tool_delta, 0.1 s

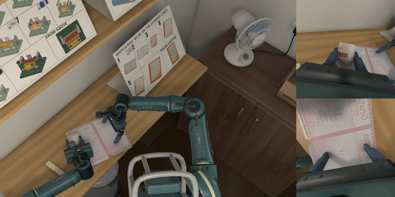R -60 1537 817, -23 96 -13, -49 0 87, 110. L -213 1499 741, -32 46 83, 93 0 36, 47. Base. Camera 1551, 6 84 54, 100 -7 0

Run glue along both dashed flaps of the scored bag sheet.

R498500508500500500501 L506498515500500500490
